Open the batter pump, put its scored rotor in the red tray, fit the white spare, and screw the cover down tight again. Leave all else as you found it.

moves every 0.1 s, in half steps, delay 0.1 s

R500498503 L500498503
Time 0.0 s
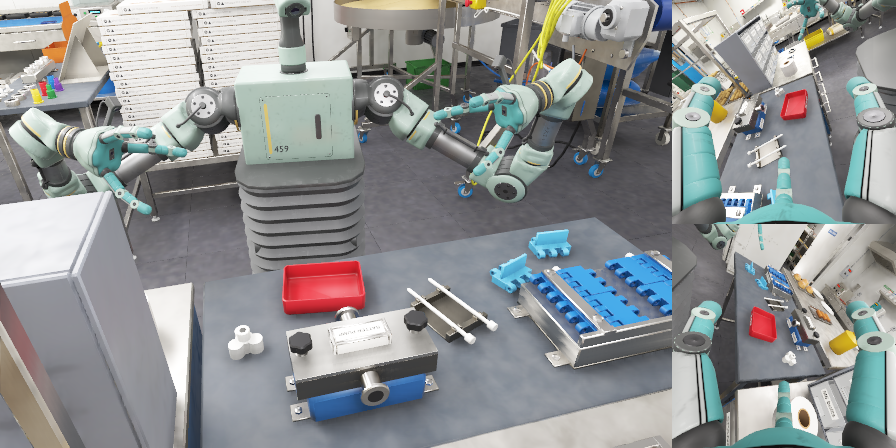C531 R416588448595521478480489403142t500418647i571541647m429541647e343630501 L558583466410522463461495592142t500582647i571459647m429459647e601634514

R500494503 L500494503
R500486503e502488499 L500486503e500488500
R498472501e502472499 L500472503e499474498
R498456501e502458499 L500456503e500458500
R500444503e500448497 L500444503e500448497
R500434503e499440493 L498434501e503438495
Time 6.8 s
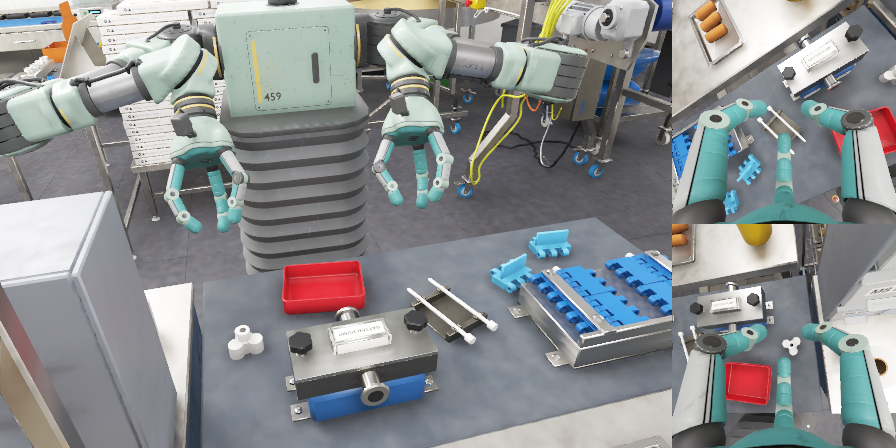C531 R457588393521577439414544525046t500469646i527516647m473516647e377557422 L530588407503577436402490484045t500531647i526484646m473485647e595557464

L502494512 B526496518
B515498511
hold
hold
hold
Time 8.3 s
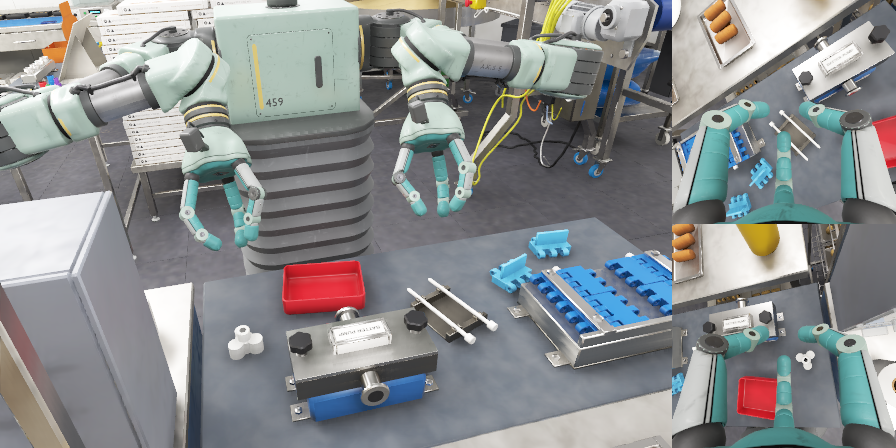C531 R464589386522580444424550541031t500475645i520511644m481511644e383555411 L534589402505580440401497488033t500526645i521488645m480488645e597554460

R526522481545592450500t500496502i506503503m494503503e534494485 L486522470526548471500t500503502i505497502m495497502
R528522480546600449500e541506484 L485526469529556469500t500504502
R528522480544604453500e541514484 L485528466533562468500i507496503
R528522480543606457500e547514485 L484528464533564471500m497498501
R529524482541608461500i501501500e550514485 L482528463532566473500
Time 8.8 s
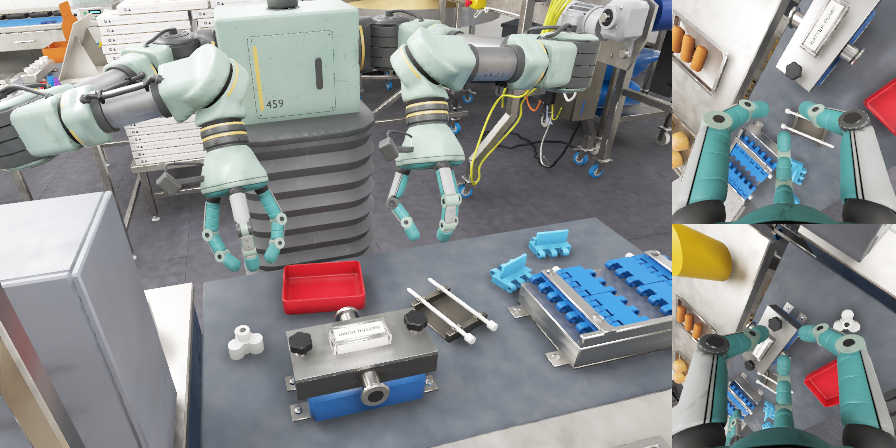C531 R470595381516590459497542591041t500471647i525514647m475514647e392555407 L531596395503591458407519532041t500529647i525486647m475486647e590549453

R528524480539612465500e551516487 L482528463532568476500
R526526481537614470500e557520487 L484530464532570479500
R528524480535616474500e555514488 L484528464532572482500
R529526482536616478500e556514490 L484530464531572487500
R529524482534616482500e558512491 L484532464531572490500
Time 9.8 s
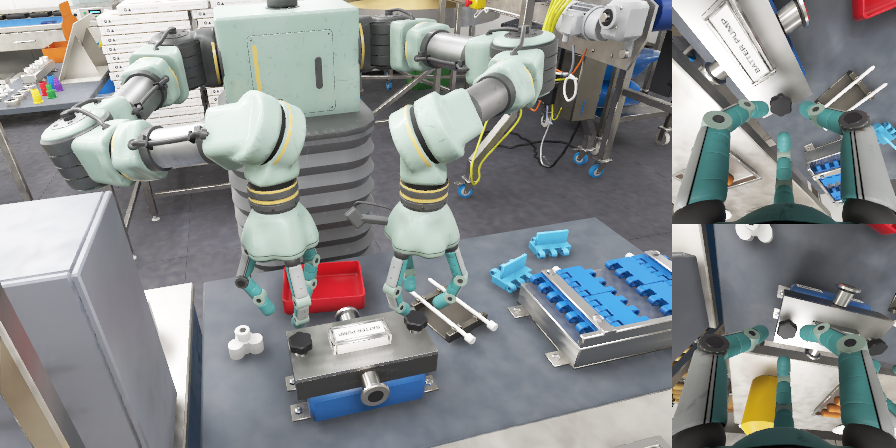C531 R482609372502600495597497477042t500471647i525514646m475514647e417561403 L524614380500600499481501598041t500529647i525486647m475486647e567548437

R513554494510556502500 L500528503
R504546499504528502500 L500520503
R500536500 L498518504500500500500
R498520501
hold
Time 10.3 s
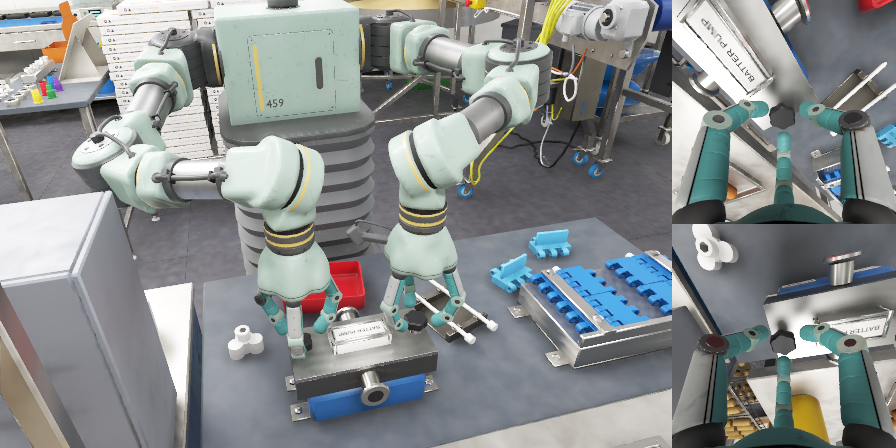C531 R484619371500600500588500452042t500471647i525514646m475514647e422568404 L524619380500600500484500599041t500529647i525486647m475486647e567551437

hold
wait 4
L501498504
hold
hold
hold
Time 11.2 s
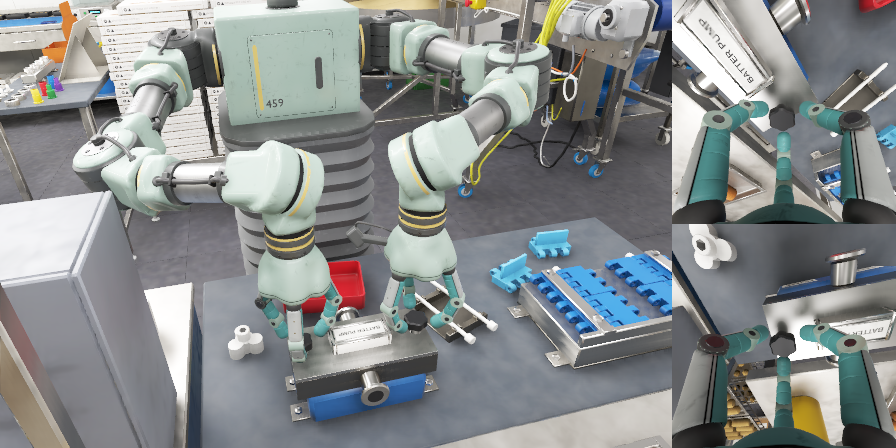C531 R484620371500600500588500453042t500471647i525514646m475514647e422569404 L525620380500600500483500599041t500529647i525486647m475486647e567551437

R500498503500498500500t500504500i497498500m504498500 L500498503500498500500t500495500i496502500m504502500
R498498501500496500500t500511500i491495500m510495500 L500498503500496500500t500491500i493504500m507504500
R498498501500492500500t500506498i493496497m508496497 L498498501500492500500t500493498i491505497m508505497
R500498503500490500500t500511494i484491492m517491491 L498498501500490500500t500487494i482511491m518511491
R499500506500488500500t500516491i479488487m524486485 L500498503500488500500t500483490i475514484m524514485
R499496506500482500500t500513494i484490491m520488489 L500496503500484500500t500487494i480510489m519510490
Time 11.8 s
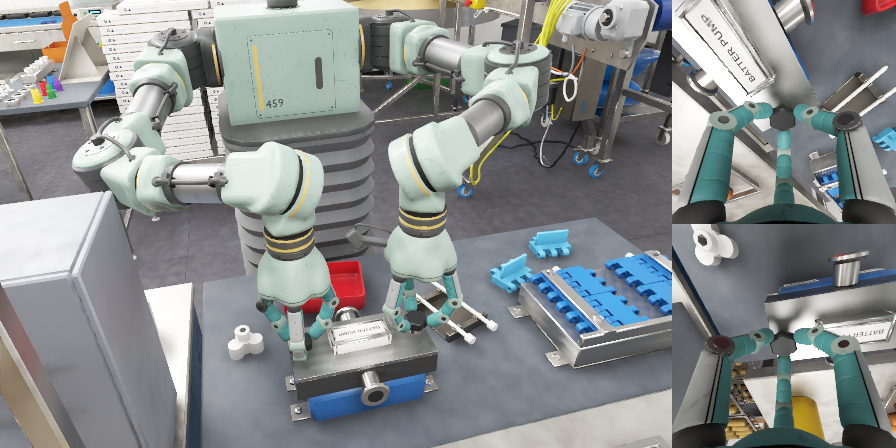C531 R484620370500600500590500457027t500479645i518510644m480511646e422568404 L525620380500600500479500598027t500521645i520490646m481490645e567551437

R499496506500474500500t500514493i482490490m522488487e503484497 L500496503499474498500
R498496504500462500500t500517492i480488488m525486485 L500496503499462498500
R498496504500444500500t500518491i479488487m527486484 L500496503500444500500i480509490
R498496504500424500500 L501496504500424500500
R501496504500400500500i479487487 L501496504500400500500m518509491
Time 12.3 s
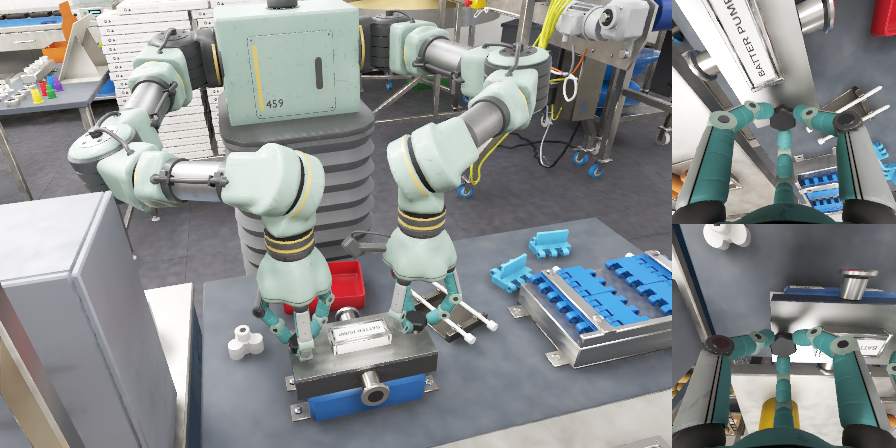C531 R484620370500600500599500485026t500479645i517510644m480511646e421565403 L525620380500600500452500588027t500521645i520490646m481490645e567553437

R501496504500382500500 L501496504500382500500e497524500
R501496504500372500500 L501496504498372501500t500485493i477511488m521510489
R501496504500368500500 L501496504498368501500t500487494i479509489m519509490
R501494504500366500500 L501496504500366500500i480509490m518508491e492530499
R502496506500366500500 L503496503500366500500t500485493i476510488m520510489
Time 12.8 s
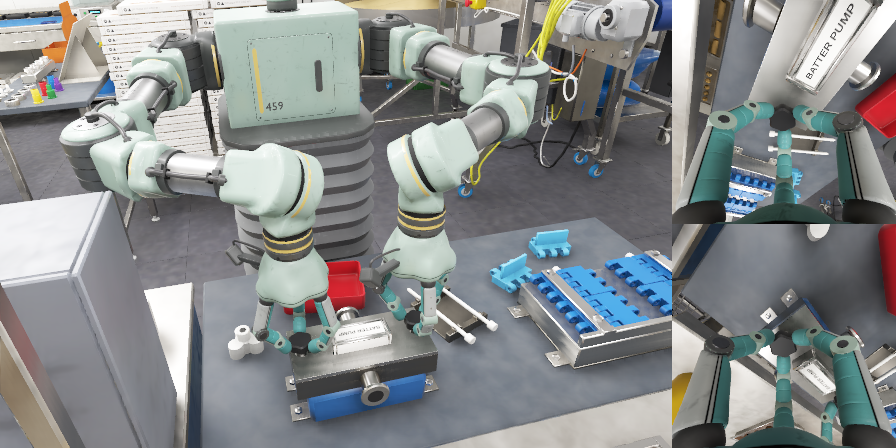C531 R483620370500600500571500570026t500479645i517509644m480511645e420559403 L524620380500600500401500513027t500521645i521490646m482490645e567558437

R502494506500366500500 L503496503500366500500t500483491i474511485m523512486
R502496506500368500500 L502496506500368500500t500481490i471513483m525513484
R504496507500368500500e510490500 L502496506500368500500i472513483m526512484
R504496507500368500500i478489487m525486484 L502496506500368500500
R502496509500366500500 L502496506500366500500
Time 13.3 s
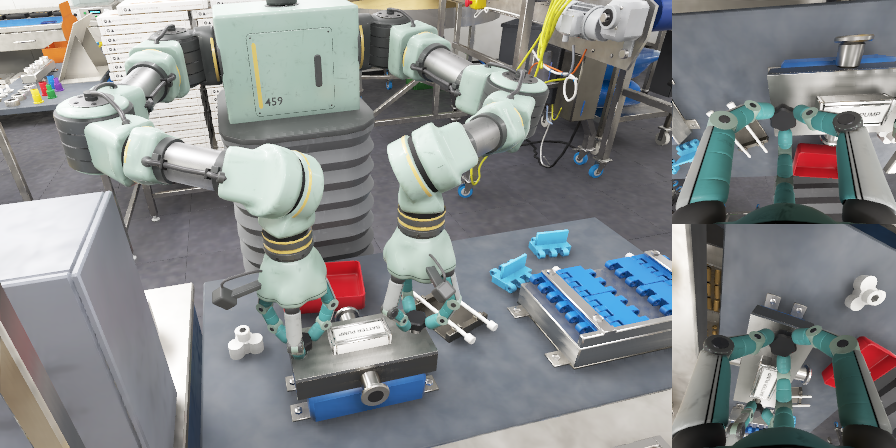C531 R483620370500600500476500597026t500479645i518508644m481511645e420554403 L524620380500600500438500421026t500521645i520490646m481491645e566564437

R502494509500366500500 L502496506500366500500
R502496509500366500500 L504496507500366500500e494510499
R502496509500366500500i477490487m523485485 L504496507500368500500e496502498
R502496509501366502500 L502496509500368500500e495500497
R502496509501366502500 L502496509500368500500e492504496
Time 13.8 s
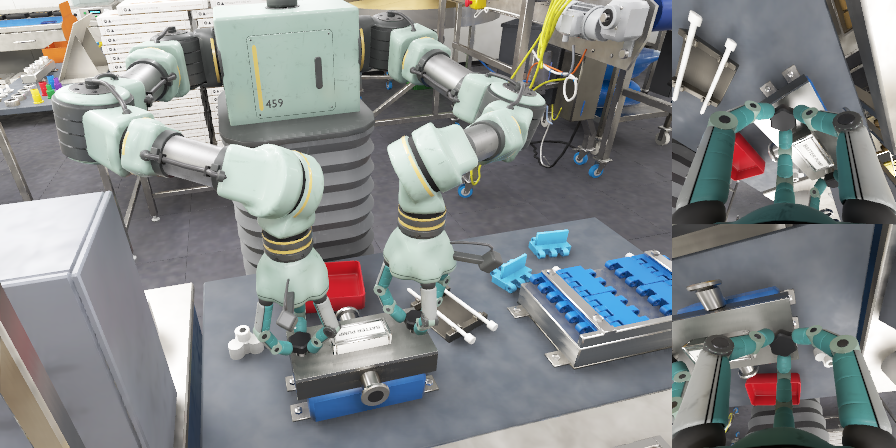C531 R483620370500600499404501528026t500479645i518509644m481511645e421549403 L524620379500600500536500407026t500521645i519490646m481491645e566566437

R502496509501368502500 L502496509500366500500e493502498
R500496510500368500500 L501496507501366502500e493500498
R500496510500368500500 L499496508501366502500e493502498
R500496510500366500500 L499496508500368500500e493502498
R500496510500366500500 L499496508500368500500e496498498
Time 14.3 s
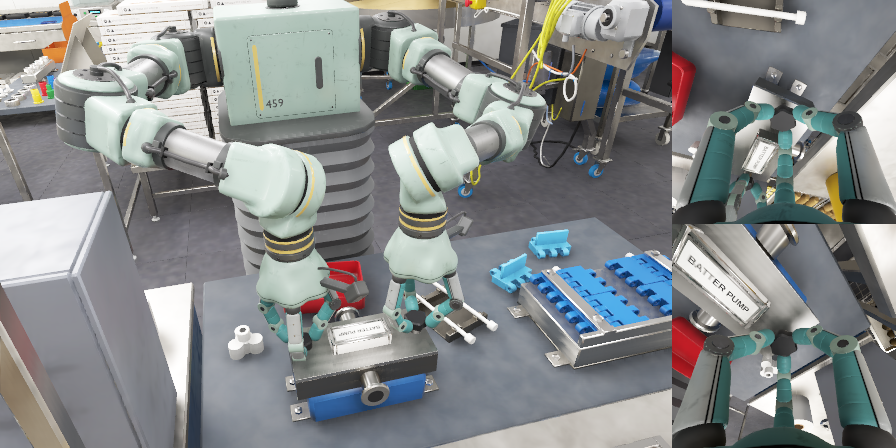C531 R484620370500600499427500432026t500479645i518509645m481511645e422545403 L525620379500600500599500484026t500520645i519489646m481491645e566566437

R499496508500366500500 L499496508500368500500m528511484
R499496508501368502500 L498496507500368500500e493502498
R499496508501374502500i477488486m523483484 L498496507500374500500
R498496507501414502500 L498496507500414500500
R498496507500456500500 L499496506500456500500
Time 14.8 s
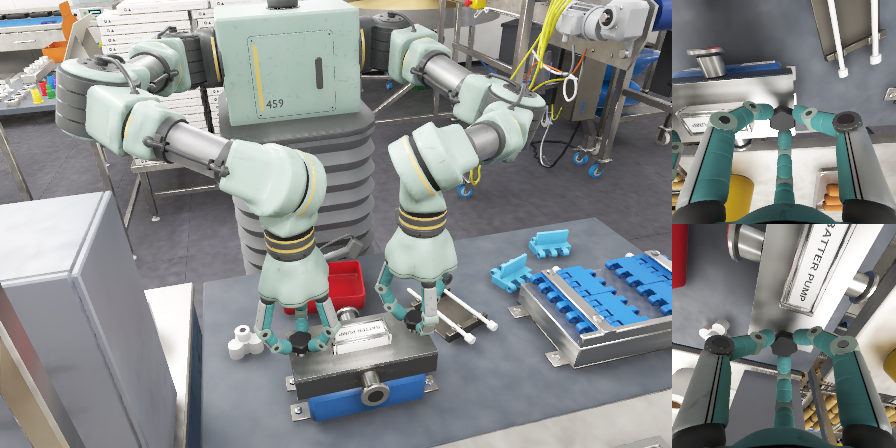C531 R484620370500600500519500402026t500480644i517510644m480511645e423543403 L525620380500600500566500575026t500520645i519489646m481490645e566567438

L498496504
hold
L498496504500502500500
Rt500513494i483490490m519487489 Lt500489495i481510490m519508490
R497496505500504500500t500504498i494496497m507495497 L498496504500504500500t500496498i493503497m507503497
